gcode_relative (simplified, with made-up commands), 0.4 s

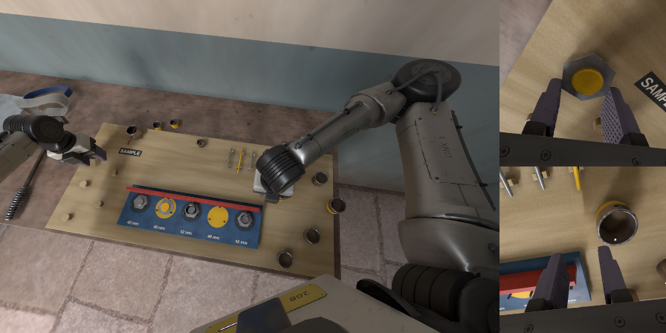R 303 -113 97, -1 0 -100, -47 -88 1, 35. L 616 410 45, 0 0 -100, 3 -100 0, 45. Base. Head -19 69. Camera 213 -18 587, 34 -12 -93, -33 -95 0

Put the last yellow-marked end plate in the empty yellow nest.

T2 G91 G1 X-48.8 Y-49.9 Z39.7 A0.0 B0.0 C0.0 S36.0
